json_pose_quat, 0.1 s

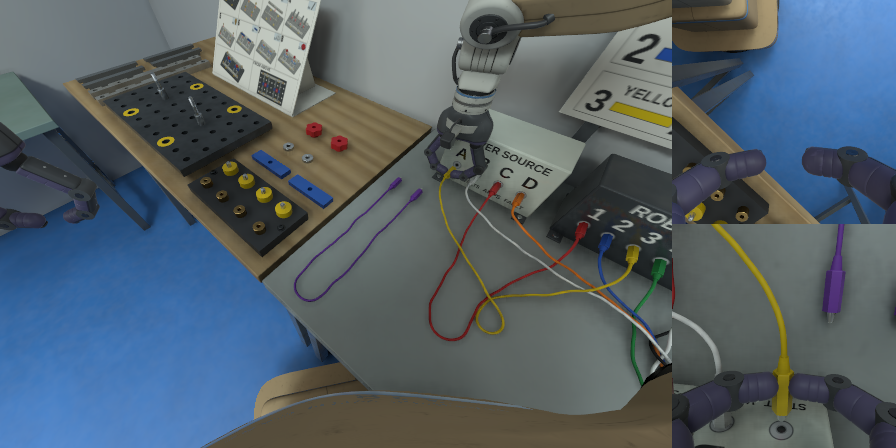R 465 -319 41, -8 -6 -99, 78 62 -10, 6, tips 0 -12 129, 0 11 130. L 342 272 175, 0 0 -100, 0 100 0, 22, tips 0 20 130, 0 -19 131. Base. Camera 109 -13 414, 59 -11 -80, -18 -98 0
{"right": {"position": [0.465, -0.319, 0.041], "rotation": [0.021, -0.436, -0.899, 0.046], "gripper": 0.006, "thumb": [0.000, -0.012, 0.129], "index": [0.000, 0.011, 0.130]}, "left": {"position": [0.342, 0.272, 0.175], "rotation": [0.001, 0.002, 1.000, 0.000], "gripper": 0.022, "thumb": [0.000, 0.020, 0.130], "index": [0.000, -0.019, 0.131]}, "base": [0.000, 0.000, 0.000]}

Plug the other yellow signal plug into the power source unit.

{"right": {"position": [0.466, -0.320, 0.041], "gripper": 0.000, "thumb": [0.000, 0.005, 0.117], "index": [0.000, -0.016, 0.109]}, "left": {"position": [0.343, 0.272, 0.175], "rotation": [0.002, 0.002, 1.000, 0.000], "gripper": 0.023}}
